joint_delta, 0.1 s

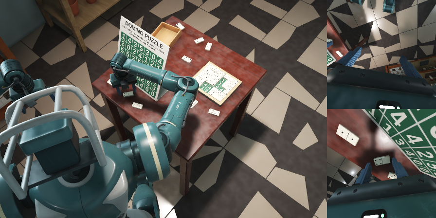R joints 68 40 -73 92 -106 94 54, 493 -202 755, 0 0 -100, -8 -100 0, 58. L joints 90 35 -65 110 -81 113 -103, 395 131 960, 0 0 -100, 0 100 0, 110. Torso joints 262. Base. Camera -295 -178 1879, 49 -12 -86, -31 -95 -4

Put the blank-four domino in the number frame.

R497501499501498496502500 B500500500
